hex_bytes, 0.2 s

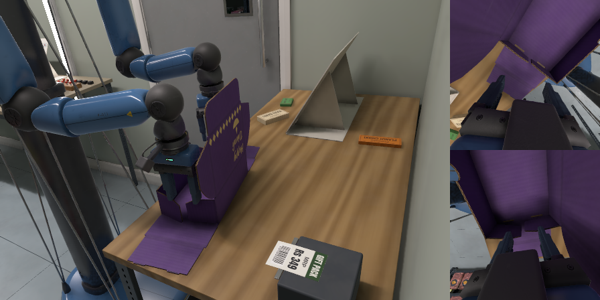R -138 433 613, 1 100 0, 94 -1 -35, 54. L -58 411 880, 4 100 -3, -100 4 -9, 82. Base. Camera 513, -5 47 88, 99 10 0

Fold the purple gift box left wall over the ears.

8008008008008008006A960D6C38ED80A8123748EF800800800
